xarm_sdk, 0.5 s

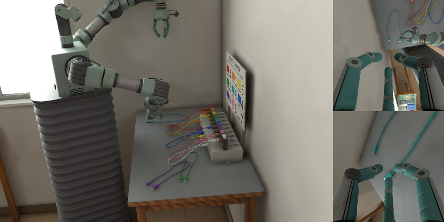R 480 94 57, 28 68 -68, -27 -62 -74, 27, tips 0 -21 146, 18 11 147, -19 11 146. L 600 177 528, 0 0 -100, 0 -100 0, 30, tips 0 23 147, 20 -11 147, -20 -11 147. Camera -118 -1737 902, 32 86 -39, 93 -37 -7
right.set_servo_cartesian([479.8, 93.9, 57.4, -132.7, 0.3, -22.7])
right.set_gripper_position(161)
right.move_thumb(0.0, -21.2, 146.3)
right.move_index(18.4, 10.9, 146.7)
right.move_middle(-18.6, 11.1, 146.5)
left.set_servo_cartesian([599.6, 176.8, 528.0, -180.0, 0.1, 0.0])
left.set_gripper_position(177)
left.move_thumb(0.0, 22.8, 146.9)
left.move_index(19.6, -11.3, 146.7)
left.move_middle(-19.9, -11.5, 146.6)

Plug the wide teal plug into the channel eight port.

right.set_servo_cartesian([479.3, 84.3, 74.7, -149.9, 0.4, -66.6])
right.set_gripper_position(164)
right.move_thumb(0.0, -21.5, 146.3)
right.move_index(18.8, 11.1, 146.9)
right.move_middle(-19.2, 11.4, 146.8)
left.set_servo_cartesian([599.9, 177.5, 527.6, -180.0, 0.2, 0.0])
left.set_gripper_position(183)
left.move_thumb(0.0, 23.0, 146.5)
left.move_index(20.2, -11.8, 146.7)
left.move_middle(-20.1, -11.8, 146.7)
